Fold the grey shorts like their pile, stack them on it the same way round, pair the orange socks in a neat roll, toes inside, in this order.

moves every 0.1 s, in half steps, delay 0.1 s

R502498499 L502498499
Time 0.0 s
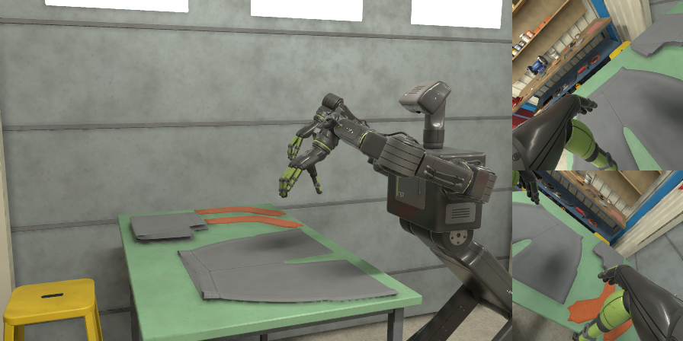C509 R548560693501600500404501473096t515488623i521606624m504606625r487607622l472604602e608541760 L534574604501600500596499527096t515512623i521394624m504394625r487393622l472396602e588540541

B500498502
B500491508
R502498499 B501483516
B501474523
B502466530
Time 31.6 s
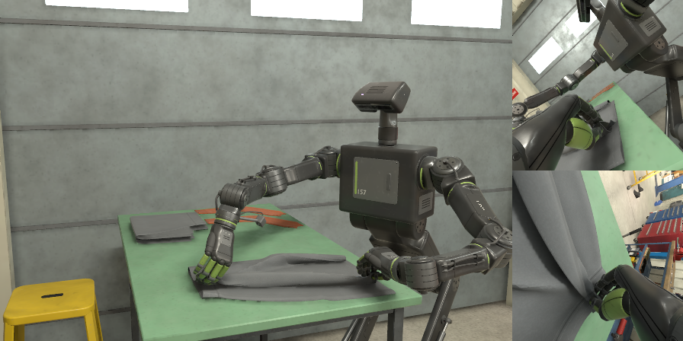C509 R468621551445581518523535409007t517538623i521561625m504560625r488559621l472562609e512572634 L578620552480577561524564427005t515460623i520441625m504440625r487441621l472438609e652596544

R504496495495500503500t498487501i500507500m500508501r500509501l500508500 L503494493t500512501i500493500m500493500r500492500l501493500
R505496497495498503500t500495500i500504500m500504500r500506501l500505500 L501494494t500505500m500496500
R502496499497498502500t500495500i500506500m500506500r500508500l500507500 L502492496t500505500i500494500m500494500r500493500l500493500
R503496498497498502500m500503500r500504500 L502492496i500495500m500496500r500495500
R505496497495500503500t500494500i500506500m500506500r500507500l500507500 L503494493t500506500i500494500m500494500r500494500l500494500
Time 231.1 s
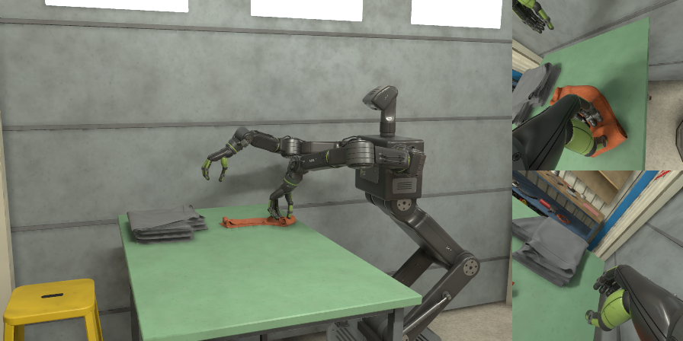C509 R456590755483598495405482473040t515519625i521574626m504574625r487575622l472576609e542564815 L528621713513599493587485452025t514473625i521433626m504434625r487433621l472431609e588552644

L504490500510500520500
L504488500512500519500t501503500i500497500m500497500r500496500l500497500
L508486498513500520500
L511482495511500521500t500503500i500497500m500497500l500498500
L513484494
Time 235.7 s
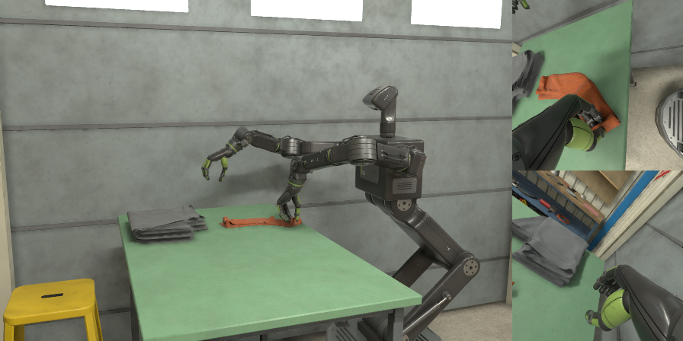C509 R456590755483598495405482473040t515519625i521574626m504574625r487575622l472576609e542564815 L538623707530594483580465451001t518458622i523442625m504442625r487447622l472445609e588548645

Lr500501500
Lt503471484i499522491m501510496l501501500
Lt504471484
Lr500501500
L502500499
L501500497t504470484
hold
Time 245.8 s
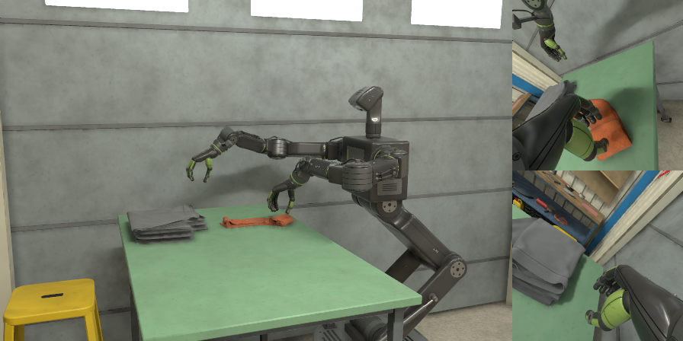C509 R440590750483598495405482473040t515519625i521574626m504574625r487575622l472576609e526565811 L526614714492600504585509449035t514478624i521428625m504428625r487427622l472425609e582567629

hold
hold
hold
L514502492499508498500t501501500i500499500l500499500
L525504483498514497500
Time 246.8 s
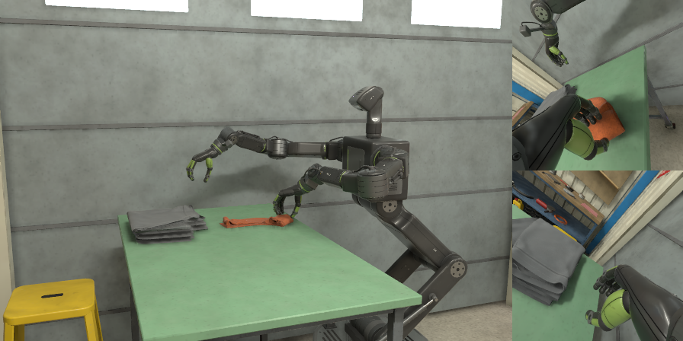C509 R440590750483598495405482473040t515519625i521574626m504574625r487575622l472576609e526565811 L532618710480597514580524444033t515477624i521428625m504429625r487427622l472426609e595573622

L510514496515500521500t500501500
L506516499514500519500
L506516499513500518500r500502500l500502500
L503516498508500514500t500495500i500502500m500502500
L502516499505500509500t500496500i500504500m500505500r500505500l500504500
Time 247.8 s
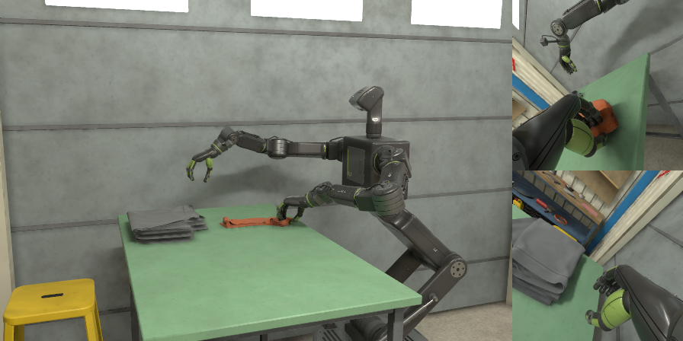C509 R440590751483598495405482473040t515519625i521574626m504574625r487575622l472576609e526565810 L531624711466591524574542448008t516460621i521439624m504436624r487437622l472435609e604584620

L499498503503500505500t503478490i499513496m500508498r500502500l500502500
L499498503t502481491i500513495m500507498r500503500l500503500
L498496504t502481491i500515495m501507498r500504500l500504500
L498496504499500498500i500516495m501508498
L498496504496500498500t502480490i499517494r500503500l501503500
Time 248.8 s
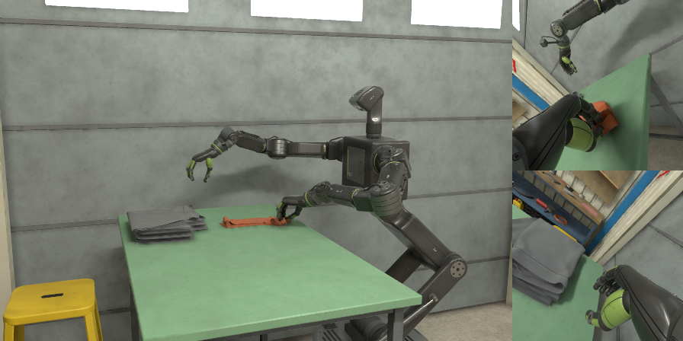C509 R440590750483598495405482473040t515519625i521574626m504574625r487575622l472576609e526565810 L530623712465591524574543448000t518455620i522440625m504441624r487445621l473443609e602584620

Lt502477488m501510496l500501500
Li498519492
Ll500501500
Lt502476487i498520492m500510496r500501500l500501500
Ll500501500
L501498502499500498500
L499494503496498493500i497521492m501510496r500501500l500501500
L498488504492496486500t501475487
L496482505488496481500m501510496r500501500l500501500
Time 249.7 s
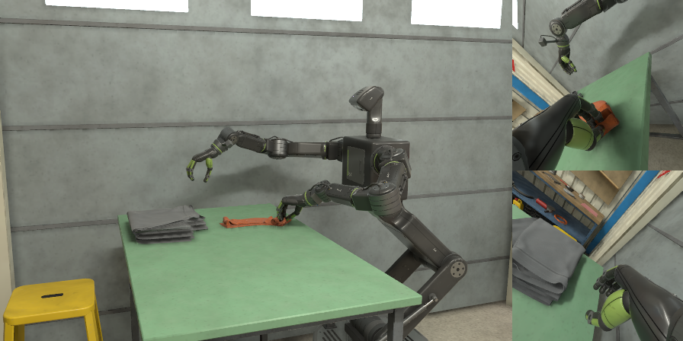C509 R440590750483598495405482473040t515519625i521574626m504574625r487575622l472576609e526565810 L530623712468592522576539448000t519455621i524440626m504443625r487447622l472445609e599581621

L496482505487496480500t501474486i496521491r500501500l500501500e456454513
L494482506485496476500i496522491m500511495r500502500l500502500e450452519
L493480504484494474500e449454524
L493480507483494473500t502474485
L490480506482494471500t501473485m501510495
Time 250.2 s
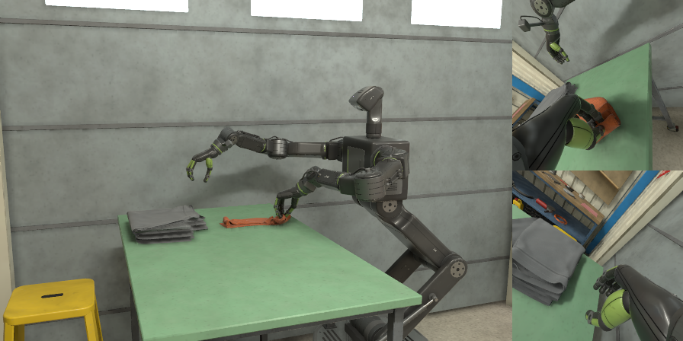C509 R440590751483598495405482473040t515519625i521574626m504574625r487575622l472576609e526565810 L529619712488599508584514448000t518455622i523440626m504445625r487449622l472447609e586570626

L488482507481494469500
L488484507481492469500
L486484508484492470500t501473485i496523490r500501500
L484484508484490470500l500501500
L481486507484488470500m501509496
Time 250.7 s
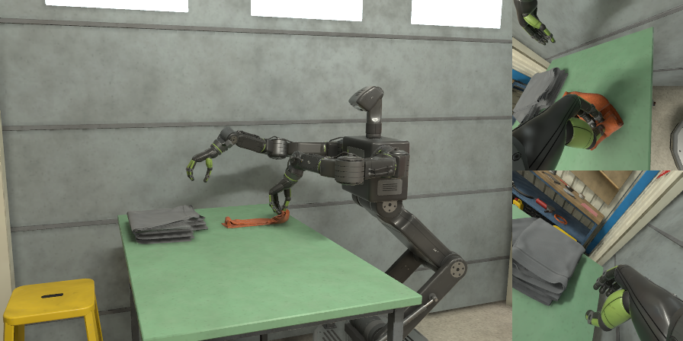C509 R440590751483598495405482473040t515519625i521574626m504574625r487575622l472576609e526565811 L526615713517598492587481454000t518454622i523440626m504446624r487450622l472447609e573560638

L479488508486488469500
L479490508486488469500
L477494509484488470500
L477498509487490471500
L476502507490488473500
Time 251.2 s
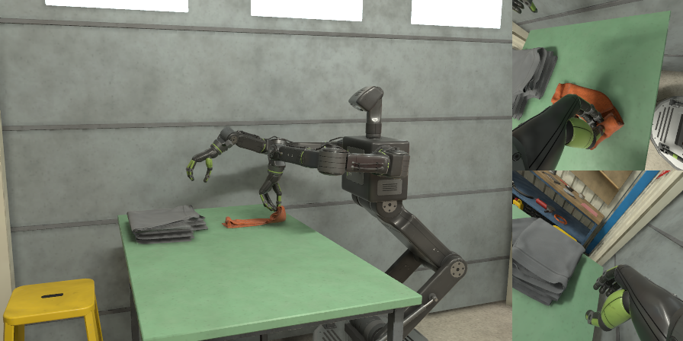C509 R440590751483598495405482473040t515519625i521574626m504574625r487575622l472576609e526565811 L521612715547587483581450469000t518454622i523440626m505446625r487450622l472448609e561557654

L475506506492488475500
L475506506491488477500
L478508506491488477500
L480510505493488476500
L482510504495490480500
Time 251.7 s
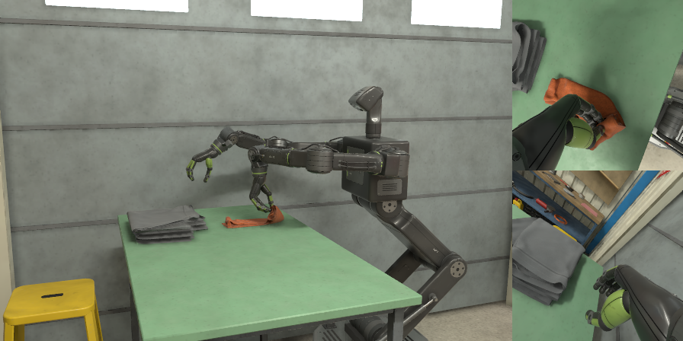C509 R440590751483598495405482473040t515519625i521574626m504574625r487575622l472576609e526565811 L515614717568571483569430482000t518454622i523440626m505446625r487450622l472448609e554560670

L482510504495492484500
L484510505496492486500
L486512504496492486500
L487512501497492488500
L489512502498494489500
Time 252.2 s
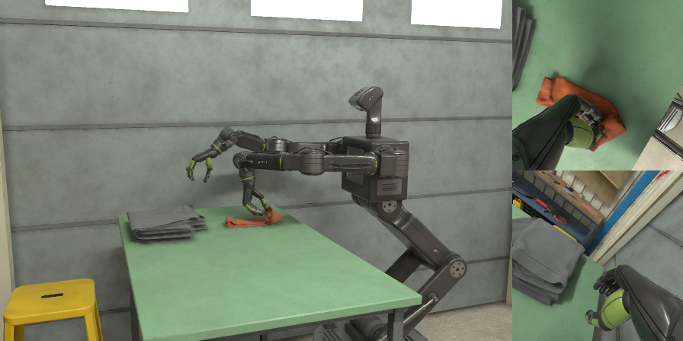C509 R440590751483598495405482473040t515519625i521574626m504574625r487575622l472576609e526565811 L510617719580559487558419490000t518454622i523440626m505446625r487450622l472448609e551564686

L491512501498494489500
L494510501498496492500
L501504502498498497500
hold
R503496498 L506498494
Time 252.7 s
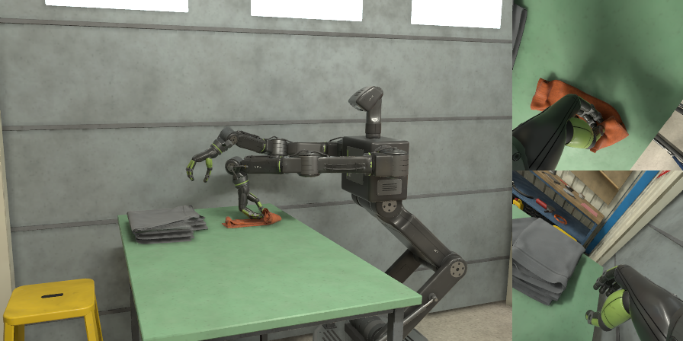C509 R440590751483598495405482473040t515519625i521574626m504574625r487575622l472576609e526565811 L507619720584553489552415493000t518454622i523440626m505447625r487450622l472448609e551568701

L506498494500500500500
hold
hold
hold
hold
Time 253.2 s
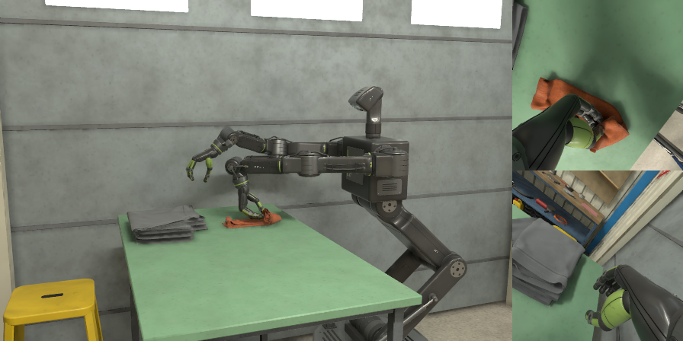C509 R440590751483598495405482473040t515519625i521574626m504574625r487575622l472576609e526565811 L507619720584553489552415493000t518454622i523440626m505447625r487450622l472448609e551568701

L503496501502502503500
L499496503501504506500
L496496505501506509500
L495496508502508511500
L494496506503508512500
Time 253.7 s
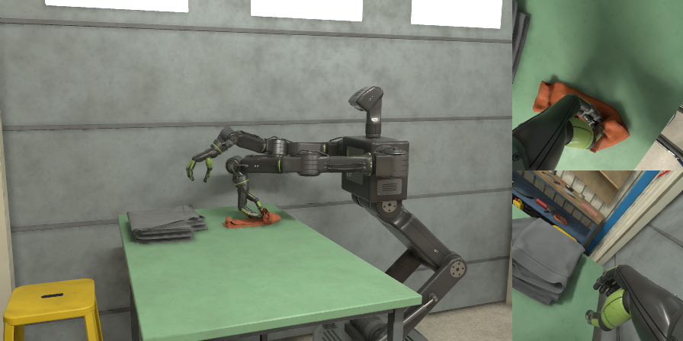C509 R440590751483598495405482473040t515519625i521574626m504574625r487575622l472576609e526565811 L506619721581557487556418491000t518454622i523440626m505447625r487450622l472448609e551566699

L494496506503508512500
L494498506502508511500
L493500507502508511500
L494502506502506508500
L497500502502506508500
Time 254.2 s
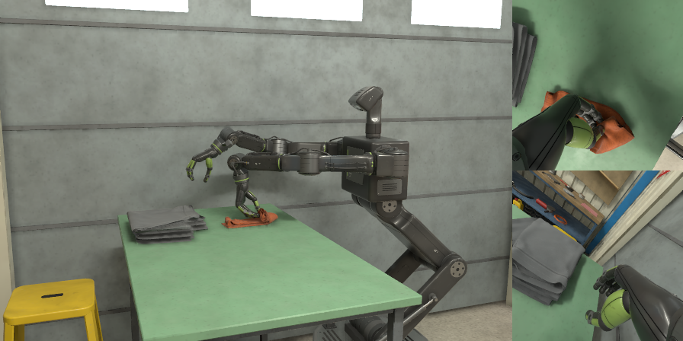C509 R440590751483598495405482473040t515519625i521574626m504574625r487575622l472576609e526565811 L502619723574565482563424484000t518454622i523440626m505446625r487450622l472448609e551565696

L500500500
hold
hold
hold
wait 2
L507496496
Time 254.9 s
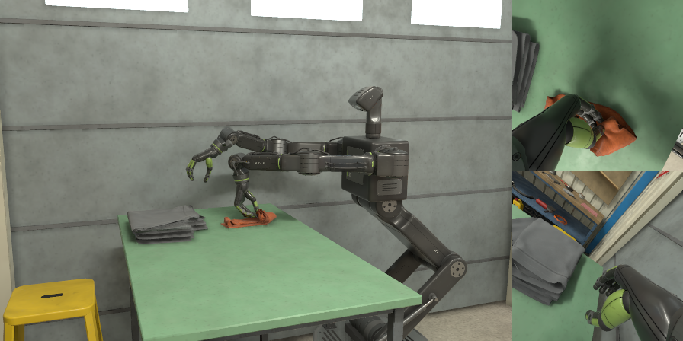C509 R440590751483598495405482473040t515519625i521574626m504574625r487575622l472576609e526565811 L502620723572567481565426482000t518454622i523440626m505446625r487450622l472448609e551565695

hold
hold
hold
L498498501504504514500
L495498503507508526500t500481491i497518493m500505497r500498500l500498500
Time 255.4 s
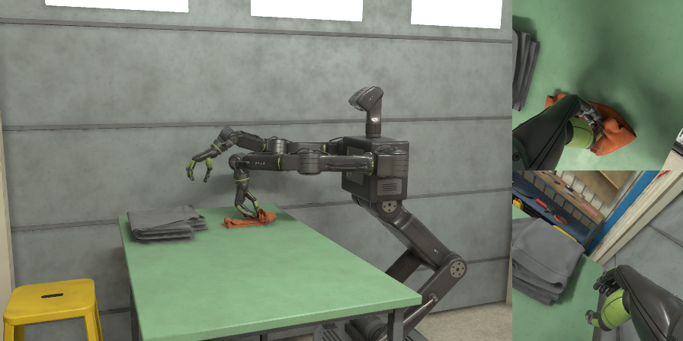C509 R440590751483598495405482473040t515519625i521574626m504574625r487575622l472576609e526565811 L501620723569570480567428481000t518454622i523440626m505446625r487450622l472448609e551564691

L496496500510506527500t498498499i498508497m499499499r500493500l500494500
L497498499508502521500t497512502i499500499m499493500r501492500l500490500
L496498500506498517500t497516503i500498499m500491501r500490500l500493500
L495496503506498517500t497514502m500492501r500493500l500493500
L494494501505500520500t499509500i500495500m500494500r500493500l500493500
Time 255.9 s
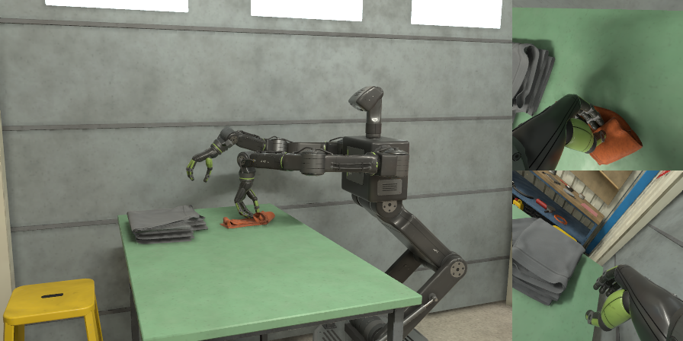C509 R440590751483598495405482473040t515519625i521574626m504574625r487575622l472576609e526565811 L499620724553583484580445476015t515468625i521438625m504438625r488439622l472438609e552562677

L496494500507500524500t500505500i500495500m500496500r500494500l500493500e509488461
L497492499510500527500t501504500i500494500m500496500r500494500l500494500
L499488498510500531500t501505500i500494500m500495500r500494500l500494500
L502484499509500530500i500495500m500495500r500495500l500495500
L506478499507500524500t500505500i500496500m500495500r500496500l500495500
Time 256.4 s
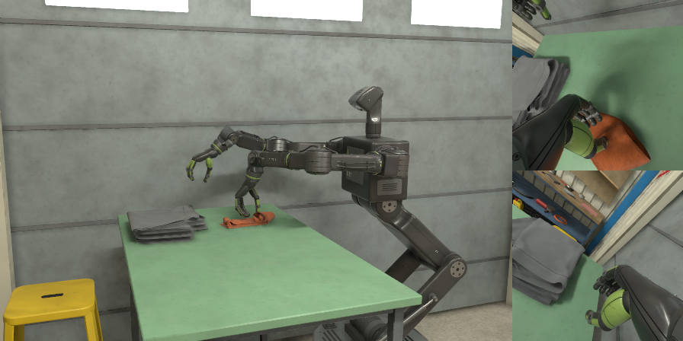C509 R440590751483598495405482473040t515519625i521574626m504574625r487575622l472576609e526565811 L497619724529595490591469472031t515476624i521430625m504430625r488429622l472428609e556559665

L509472499506500517500t500504500i500496500m500496500r500496500l500496500
L511472498506500513500
L508482498
L503492498
hold
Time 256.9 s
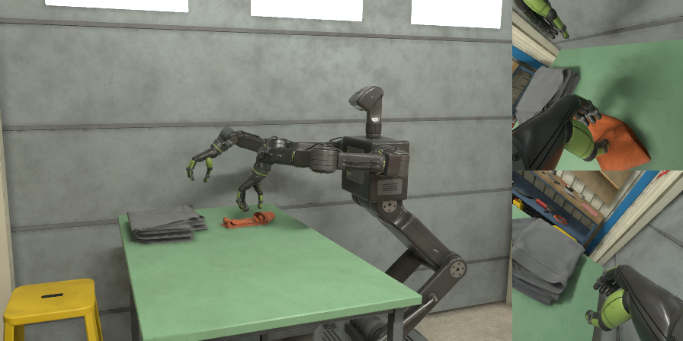C509 R440590751483598495405482473040t515519625i521574626m504574625r487575622l472576609e526565811 L498614724520598494594479471039t515480624i521426625m504426625r488425622l472424609e559557659

hold
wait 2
L502498499
L500498500
hold
hold
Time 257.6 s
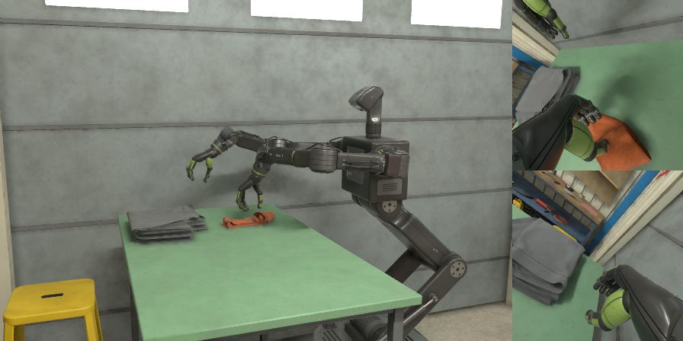C509 R440590751483598495405482473040t515519625i521574626m504574625r487575622l472576609e526565811 L497614724520598494593479471039t515480624i521426625m504426625r488425622l472424609e559557660

hold
L504498500
L509498499 B503500500
L514498501 B506500500
L517498504 B509500500
L519500505 B511501500
L526498505 B513501500
